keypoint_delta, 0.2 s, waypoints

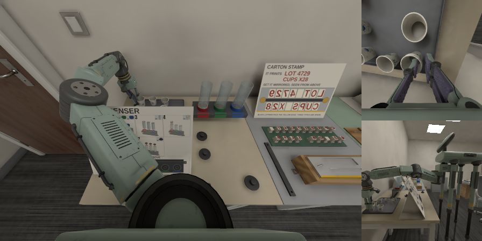R -277 498 591, 15 99 1, -99 15 -7, 17. Base. Head 0 50. Camera 555, 0 77 64, 100 0 0

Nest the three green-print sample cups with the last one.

R500500500484503499517498502 B500500500
